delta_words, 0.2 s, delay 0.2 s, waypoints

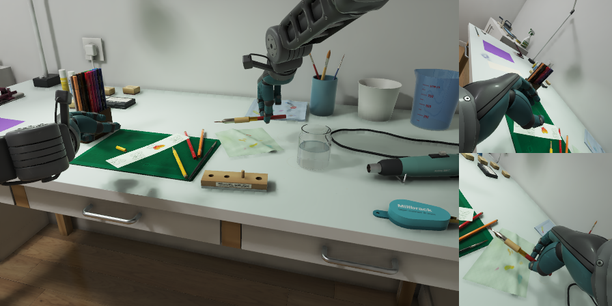R 90 298 842, 1 100 3, -12 -3 99, 4, tips 17 38 124, 21 58 123, 4 56 121, -10 40 66. L -254 263 701, 57 27 78, 81 -1 -59, 30, tips 15 -24 124, 24 -70 125, 6 -69 125, -10 -40 67. Base. Camera 372, 0 43 90, 100 0 0

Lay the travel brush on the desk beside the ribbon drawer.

R right 29 down 21 near 10 tipnear 2 cw 8 tipleft 4 close 4t502519492i500491497m501493497r500500499 L right 0 tipaway 0 open 1t500500500m500500500r500500499 B500500500
